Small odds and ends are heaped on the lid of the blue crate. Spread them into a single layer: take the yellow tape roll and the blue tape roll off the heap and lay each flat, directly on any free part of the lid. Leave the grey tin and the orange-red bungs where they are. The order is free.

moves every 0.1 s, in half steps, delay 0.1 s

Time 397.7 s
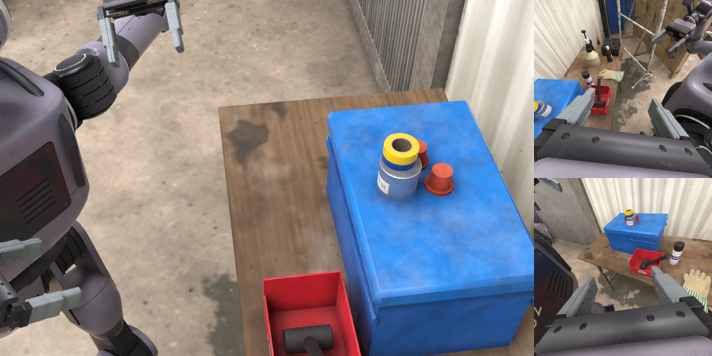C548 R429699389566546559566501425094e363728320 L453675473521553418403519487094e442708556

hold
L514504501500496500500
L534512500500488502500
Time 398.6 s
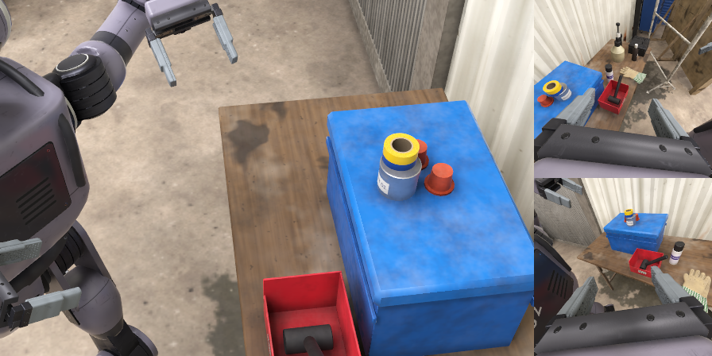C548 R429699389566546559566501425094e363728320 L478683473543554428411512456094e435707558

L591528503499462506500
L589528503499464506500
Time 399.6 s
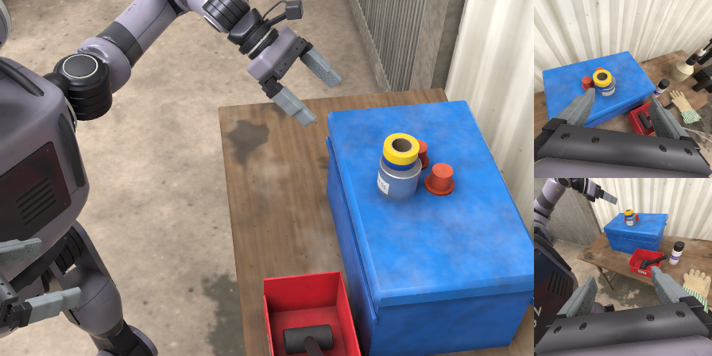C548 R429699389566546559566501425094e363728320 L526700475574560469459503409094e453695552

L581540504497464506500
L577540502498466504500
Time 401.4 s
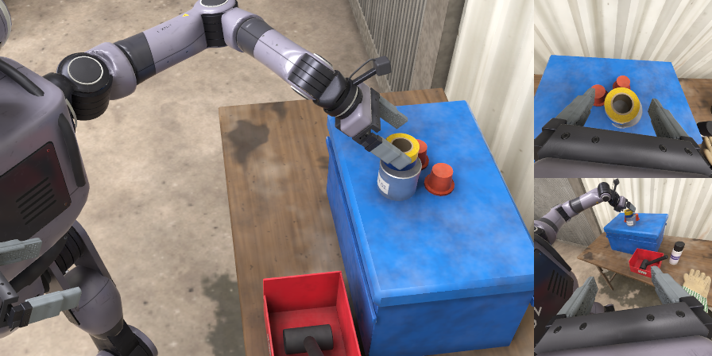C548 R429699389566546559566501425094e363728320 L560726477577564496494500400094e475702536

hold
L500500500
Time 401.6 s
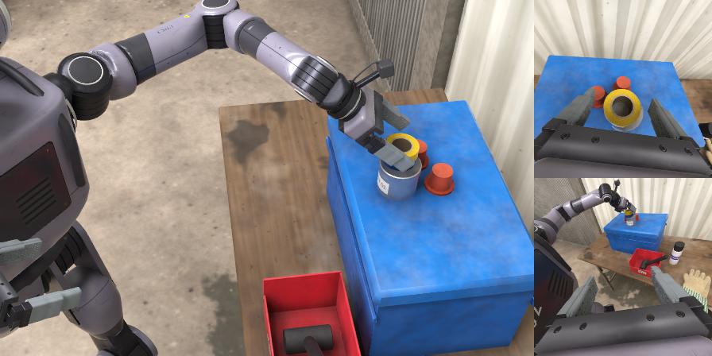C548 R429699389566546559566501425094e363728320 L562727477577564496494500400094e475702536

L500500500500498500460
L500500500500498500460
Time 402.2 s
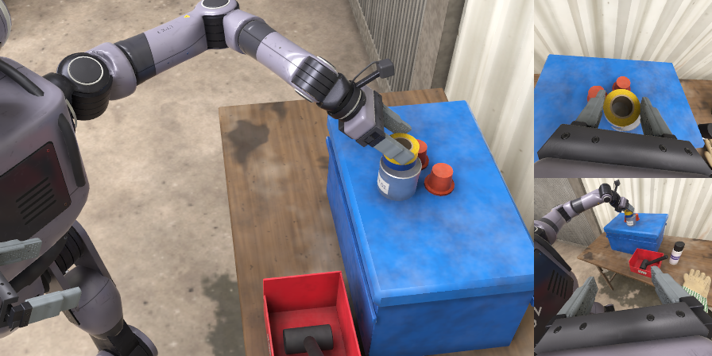C548 R429699389566546559566501425094e363728320 L561727477577564496495500400060e475703536

L500498500500500500490
L500490500500500500490
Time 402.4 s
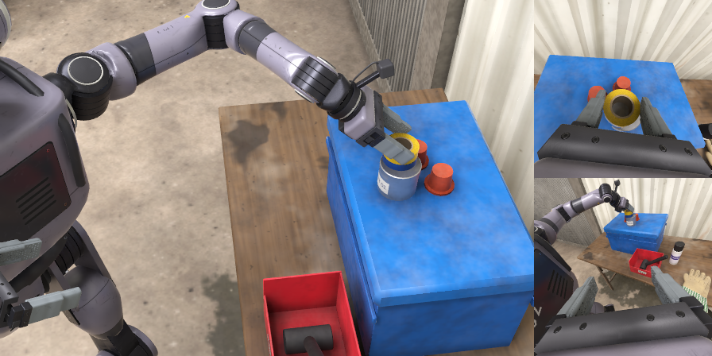C548 R429699389566546559566501425094e363728320 L561727477577564496495500400060e475703535

L500478500
L500468500
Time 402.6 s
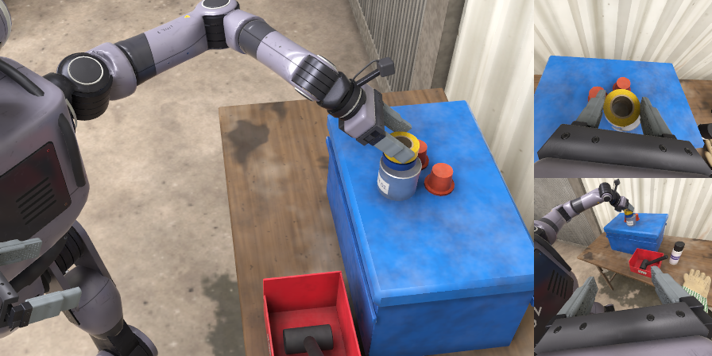C548 R429699389566546559566501425094e363728320 L562726477577564496495500400060e476702535

L500466500
L500478500
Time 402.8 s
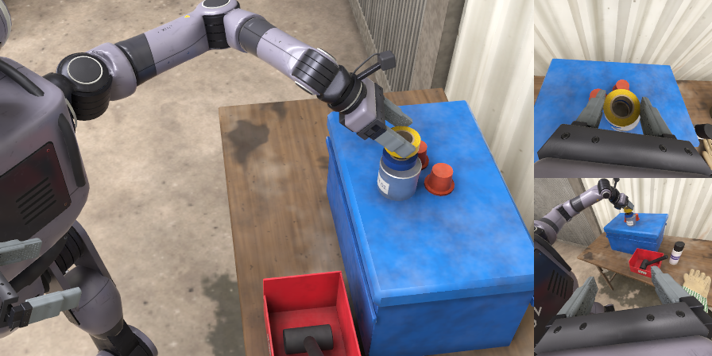C548 R429699389566546559566501425094e363728320 L561723477577564496495500400060e476702535

hold
hold
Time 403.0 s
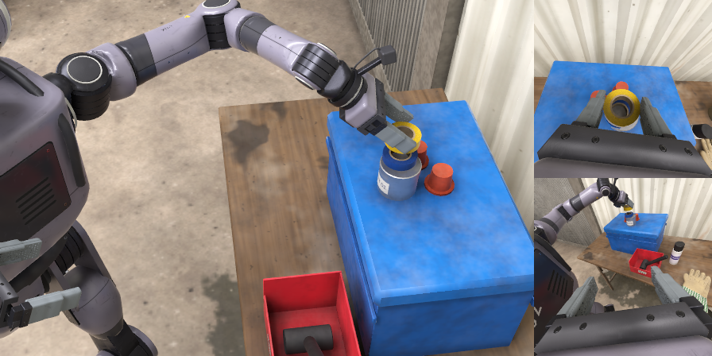C548 R429699389566546559566501425094e363728320 L561720477577564496495500400060e476702534

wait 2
L494500523500496500500
L487500548500490500500
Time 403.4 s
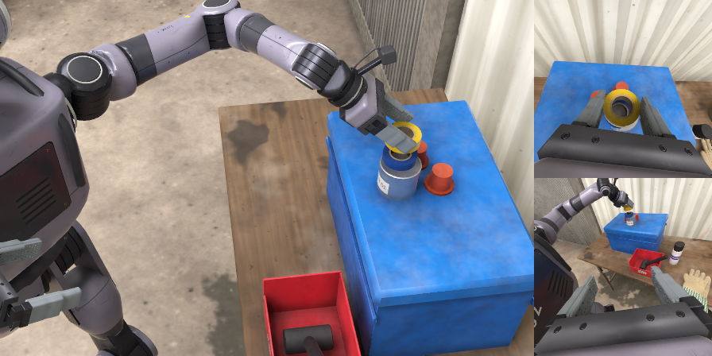C548 R429699389566546559566501425094e363728320 L562720477577564496495500400060e476702534

L481502572500486500500
L477506589500482500500
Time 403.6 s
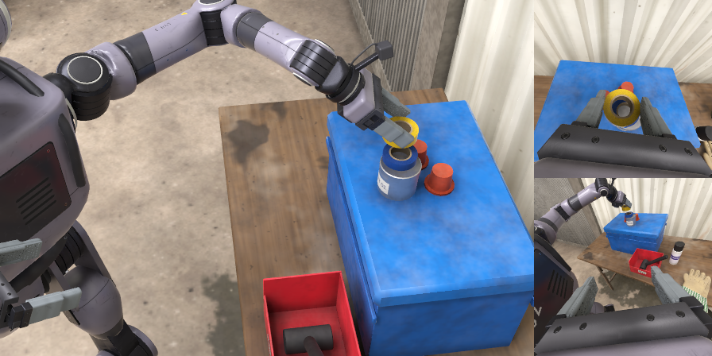C548 R429699388566546559566502425094e363728320 L561720481577564498497500400060e474701537

L476522595500480500500
L477542589500480502500e448482540
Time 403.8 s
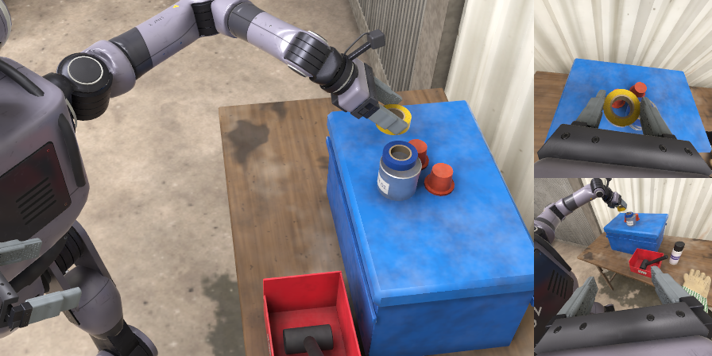C548 R429699389566546559566501425094e363728320 L559720490577564503503500400060e468698543

L481566568500484502500e460492526
L489582545498490500500
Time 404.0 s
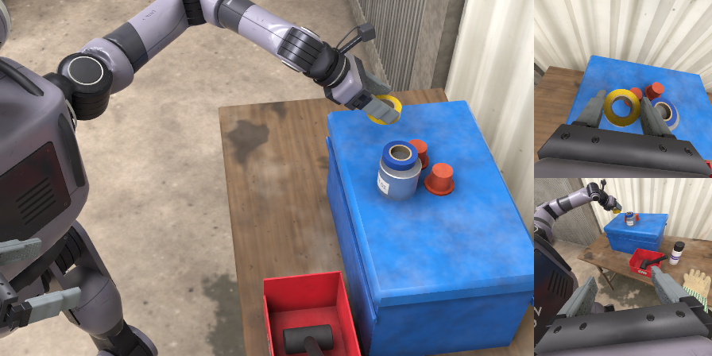C548 R429699389566546559566501425094e363728320 L556723500577564509511500401060e462696547

L494582523500494500500
L497568508
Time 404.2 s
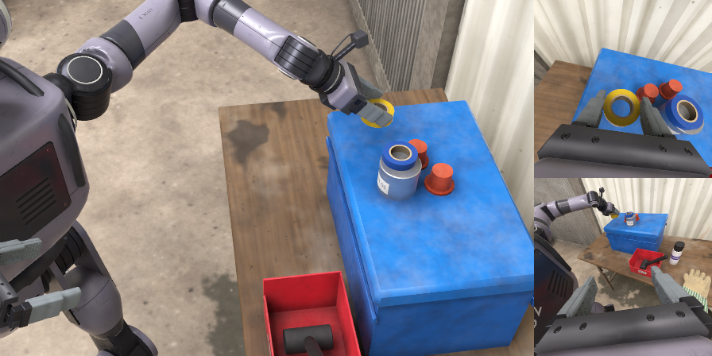C548 R429699389566546559566501425094e363728320 L554734508576564513517500401060e459695549

L498550500
L500534500
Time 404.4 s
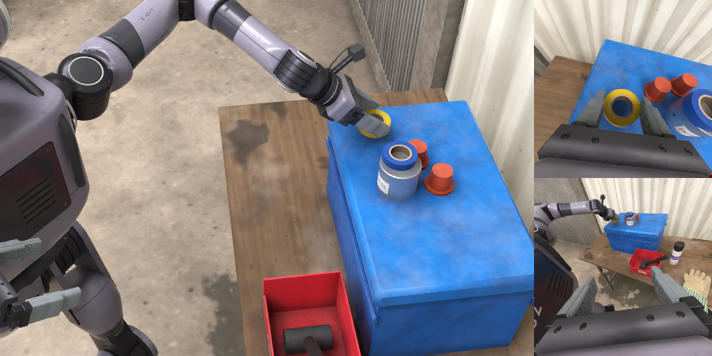C548 R429699389566546559566501425094e363728320 L553740509576564514518500402060e459695549

L500518500
L500508500
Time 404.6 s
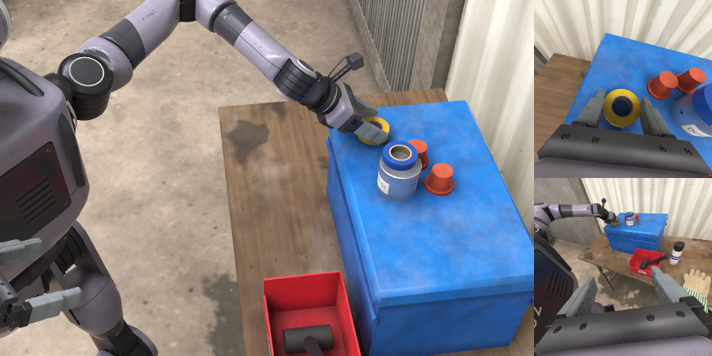C548 R429699389566546559566501425094e363728320 L553745509576564514518500402060e460695548

L500502500
hold
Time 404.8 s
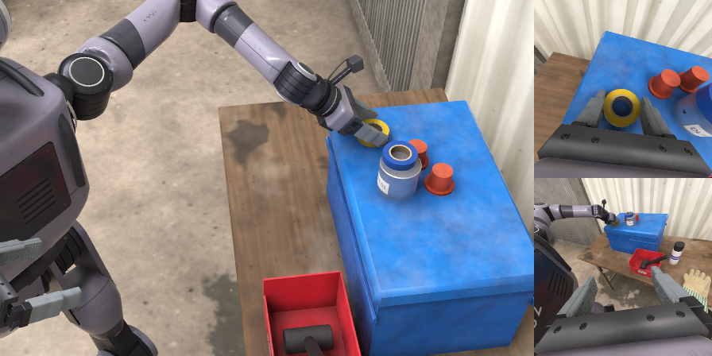C548 R429699389566546559566501425094e363728320 L553747509576564514518500402060e460695548

hold
L500502500500500500534
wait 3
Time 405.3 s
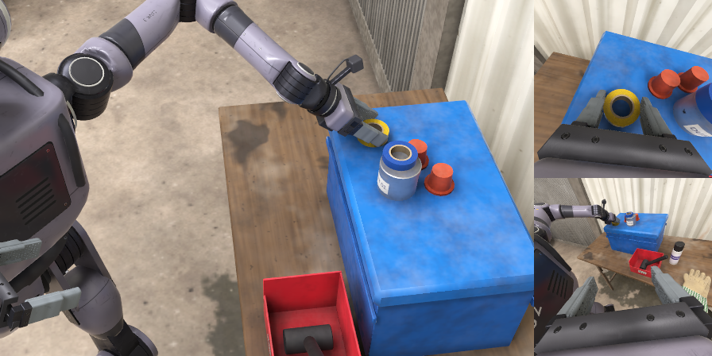C548 R429699389566546559566501425094e363728320 L553747509576564513518500402060e460695548

hold
hold
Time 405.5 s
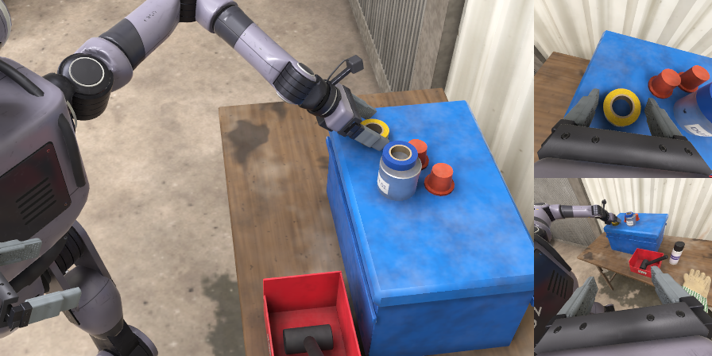C548 R429699389566546559566501425094e363728320 L553747509576564514518500402093e460695548

L500500500
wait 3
L500480500
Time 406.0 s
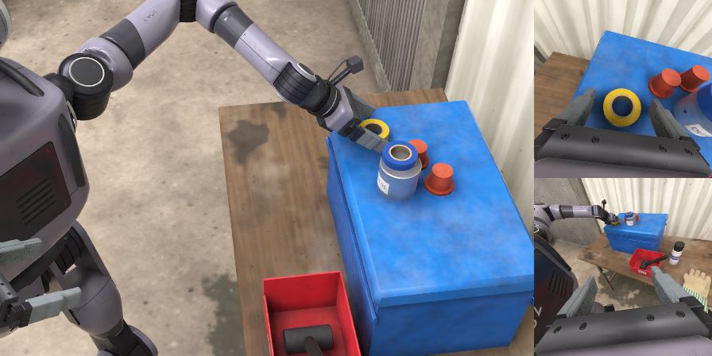C548 R429699389566546559566501425094e363728320 L553747509576564514518500402094e460695548

L500458498
L497436488500504500500
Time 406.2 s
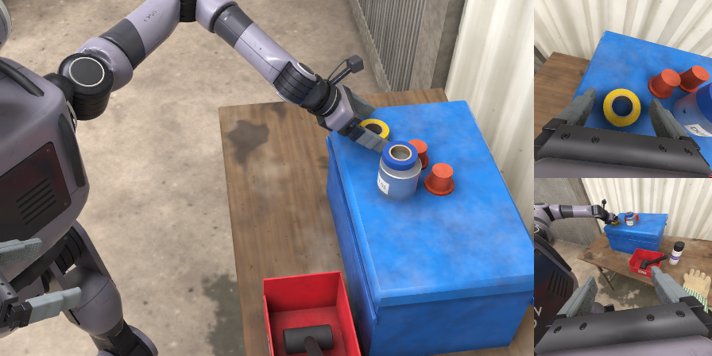C548 R429699389566546559566501425094e363728320 L553745509576564514518500402094e459695549

L494424477500506500500
L489428457500510500500
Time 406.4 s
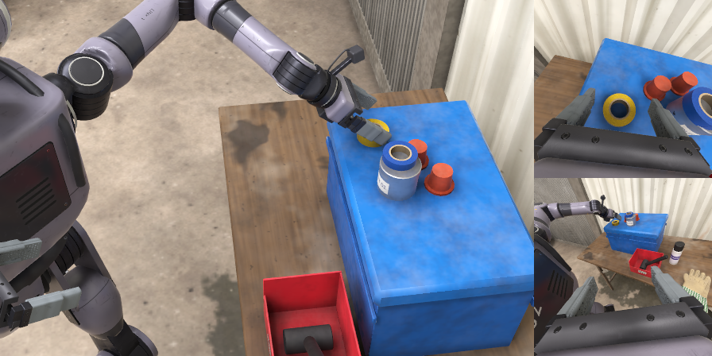C548 R429699389566546559566501425094e363728320 L553739508576564513517500401094e459695549

L485438435500514500500
L484452419500518500500
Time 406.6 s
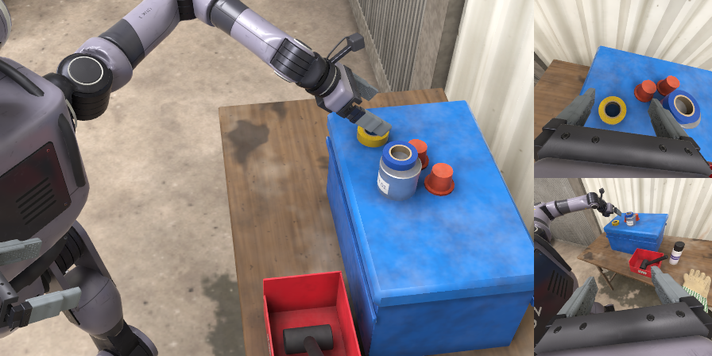C548 R429699389566546559566501425094e363728320 L552730503576564510513500401094e459695549

L483464413502518500500
L491478414502518500500
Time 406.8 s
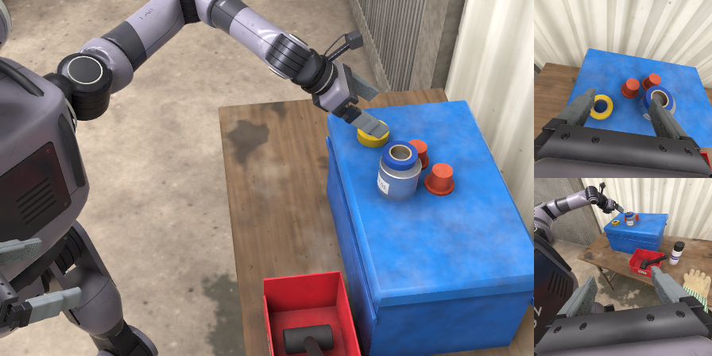C548 R429699389566546559566501425094e363728320 L551726497577564506509500400094e462696547

L502490421500516500500
L513504450498512500500
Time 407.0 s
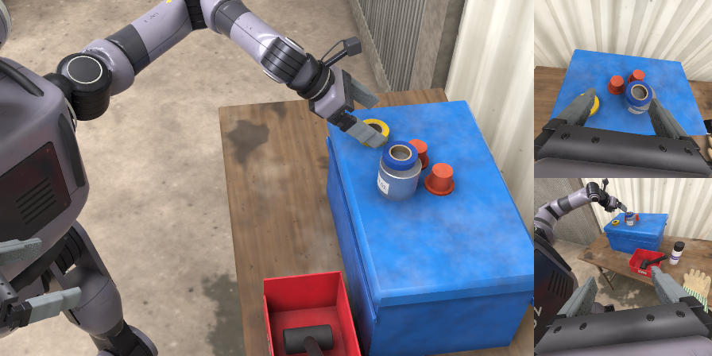C548 R429699389566546559566501425094e363728320 L549722485577564500500501400094e467698544

L520514480
L516512494
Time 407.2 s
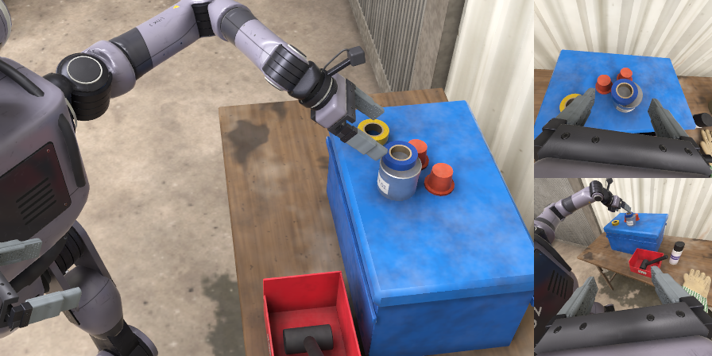C548 R429699388566546559566502425094e363728320 L550722479577564496495500400094e470699541

hold
hold
